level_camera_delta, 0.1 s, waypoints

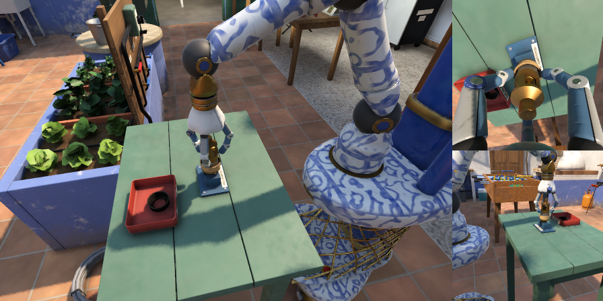R -55 432 470, 0 100 -1, 81 0 -59, 53, tips 0 -35 147, 30 17 146, -30 17 147. Base. Camera 1359, -2 67 74, 100 2 0

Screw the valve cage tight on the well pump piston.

R500500501500431501500t500499500i500500500m500499500 B501499500
